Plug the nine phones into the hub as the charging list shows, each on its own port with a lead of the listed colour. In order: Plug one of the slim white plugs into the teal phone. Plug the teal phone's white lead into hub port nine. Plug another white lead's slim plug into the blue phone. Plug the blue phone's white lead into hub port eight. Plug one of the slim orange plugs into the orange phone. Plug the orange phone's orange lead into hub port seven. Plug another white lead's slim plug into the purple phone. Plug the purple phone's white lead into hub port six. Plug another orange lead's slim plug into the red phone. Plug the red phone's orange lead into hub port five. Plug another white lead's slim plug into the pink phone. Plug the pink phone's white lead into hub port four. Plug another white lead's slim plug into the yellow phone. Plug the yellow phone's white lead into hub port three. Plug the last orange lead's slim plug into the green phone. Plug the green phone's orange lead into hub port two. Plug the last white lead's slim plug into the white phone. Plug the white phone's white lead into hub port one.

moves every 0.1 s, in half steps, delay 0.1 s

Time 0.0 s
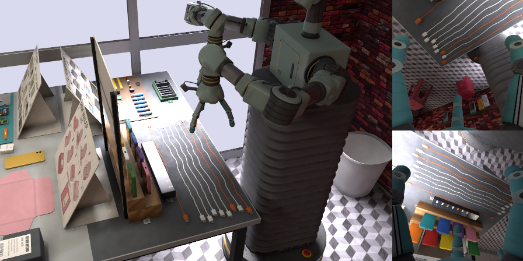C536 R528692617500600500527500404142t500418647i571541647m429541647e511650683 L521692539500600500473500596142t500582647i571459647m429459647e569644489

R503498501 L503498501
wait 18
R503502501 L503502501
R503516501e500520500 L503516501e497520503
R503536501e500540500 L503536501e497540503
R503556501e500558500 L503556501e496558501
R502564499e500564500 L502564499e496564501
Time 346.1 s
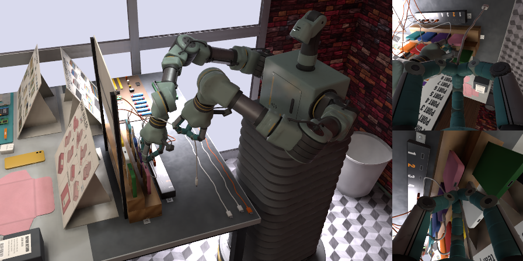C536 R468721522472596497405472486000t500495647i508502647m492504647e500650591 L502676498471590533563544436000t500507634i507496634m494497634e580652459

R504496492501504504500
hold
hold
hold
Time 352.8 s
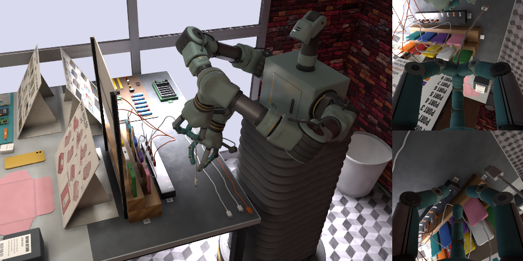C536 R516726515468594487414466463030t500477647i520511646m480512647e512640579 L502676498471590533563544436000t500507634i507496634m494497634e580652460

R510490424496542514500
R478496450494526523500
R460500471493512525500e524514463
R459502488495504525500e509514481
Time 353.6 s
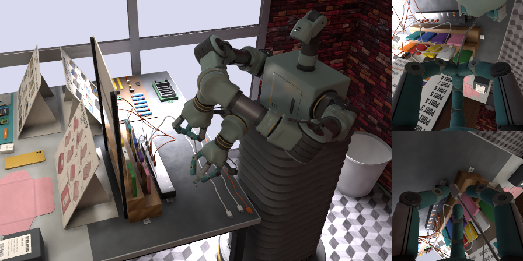C536 R512725502451587492414451485030t500477647i520511646m480512647e523640566 L502677498471590533563544436000t500507634i507496634m494497634e580652460

hold
hold
R498496507
R497496511t500505500i497498500m504498500
Rt500506500i496498500m504497500
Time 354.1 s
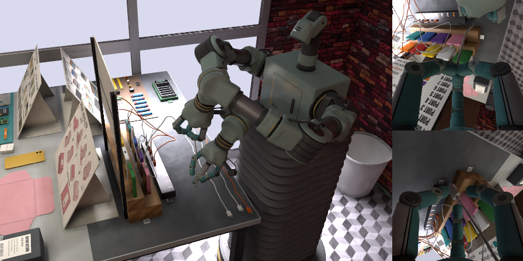C536 R511725502450586492415450485030t500477647i520511646m480512647e523640566 L502677498471590533563544436000t500507634i507496634m494497634e580652460

Rt500506500i496498500m504497500
Rt500506500i496498500m504497500
Rt500506500i496498500m505498500
Rt500506500i496498500m505498500
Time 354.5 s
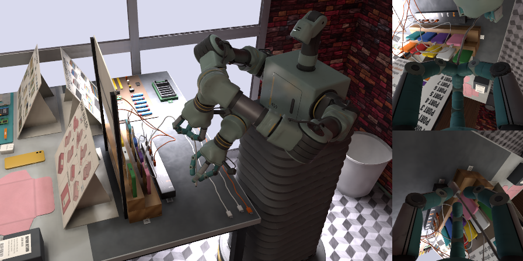C536 R511725503450586492415450485019t500484647i516509647m484509647e522640567 L502676498471590533563544436000t500507634i507496634m494497634e580652460

Rt500506500i496497500m505497500
Rt500506500i496497500m505497500
Rt500506500i495497500m505497500
Ri495498500m505497500
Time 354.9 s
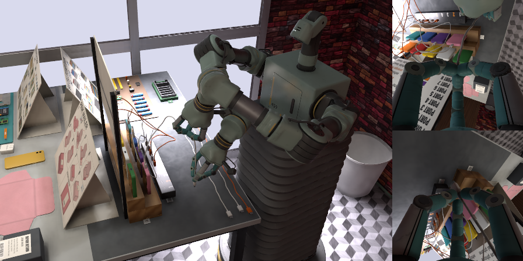C536 R511725503450586492415450485005t500492647i511506647m491505647e522640567 L502676498471590533563544436000t500507634i507496634m494497634e580652460

Rt500502499i499500499m502499499
Rt500506497i493497496m507496496
Rt500507497i492496496m509495495
hold
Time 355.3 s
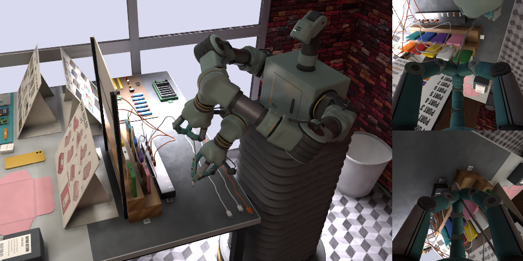C536 R511725503450586492415450485002t500496646i511506647m492505648e522640567 L502676498471590533563544436000t500507634i507496634m494497634e580652460

hold
hold
Rt500503498m507496496
Rt500497500i498500498m502499498
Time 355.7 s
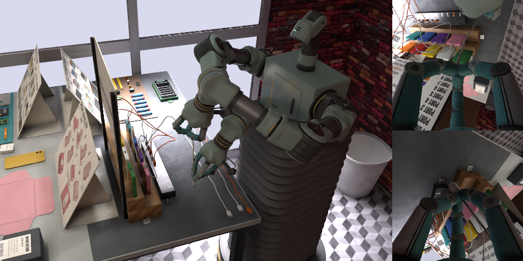C536 R511725503450586492415450485000t500498646i508504646m493504647e522640567 L502677498471590533563544436000t500507634i507496634m494497634e580652460

Rt500486501i506504500m494504499
Rt500485500i511507500m489507499
Rt500483501m489507500
hold
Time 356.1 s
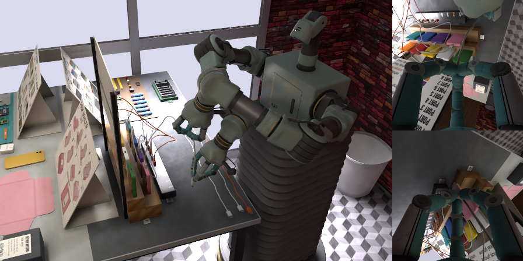C536 R511725503450586492415450485011t500487646i512507646m488506646e522640567 L502677498471590533563544436000t500507634i507496634m494497634e580652460

hold
Rt500498500i502501500
Ri501501500
hold
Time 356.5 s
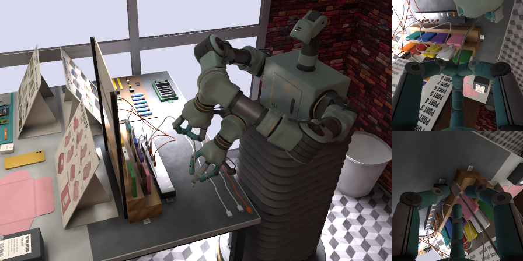C536 R511725503450586492415450485029t500478647i519511647m480511647e522640567 L502676498471590533563544436000t500507634i507496634m494497634e580652460

hold
hold
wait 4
R497498503
R495498504
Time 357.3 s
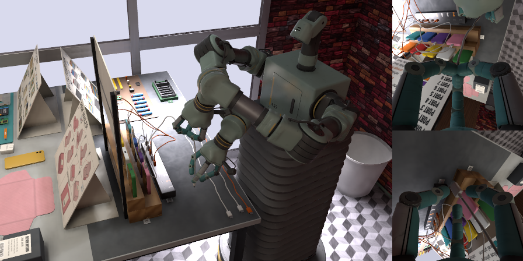C536 R511725503450586492415450485030t500477647i520511647m480511647e522640567 L502676498471590533563544436000t500507634i507496634m494497634e580652460

R493498504
R493498504
hold
R499498503
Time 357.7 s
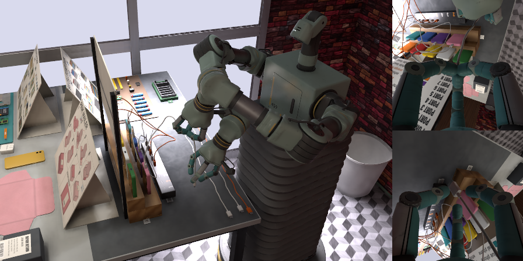C536 R510725503450586492415450485030t500477647i520511647m480511647e522640567 L502676498471590533563544436000t500507634i507496634m494497634e580652460

hold
Rt500505500i496498500m505497500
hold
Rt500505500i496498500m505497500
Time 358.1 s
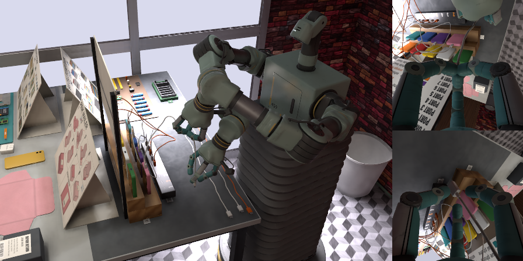C536 R510725503450586492415450485026t500480647i518511647m482510647e521640567 L502676498471590533563544436000t500507634i507496634m494497634e580652460

Rt500505500i496497500m506497500
Rt500505500i496497500m505497500
Rt500505500i496497500m506497500
Rt500505500i495498500m506497499
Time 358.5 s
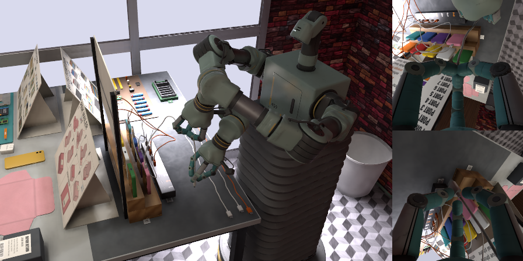C536 R510726503450586492415450485012t500487647i513507647m489506647e522640567 L502676498471590533563544436000t500507634i507496634m494497634e580652460

Rt500505500i495498500m506497499
Rt500505500i495498500m505497500
Rt500505500i495497500m505497500
Rt500504498i495497497m505498497
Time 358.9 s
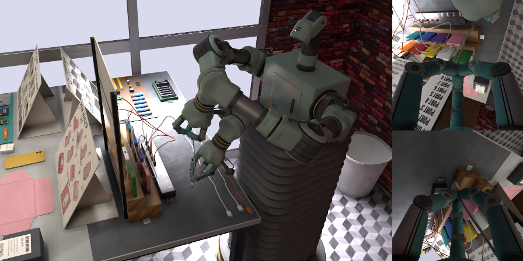C536 R510726503450586492415450485004t500491647i510506648m493504648e522640567 L502677498471590533563544436000t500507634i507496634m494497634e580652460

Rt500506497i491495495m508496495
Rt500506497i491495495m508495495
hold
hold
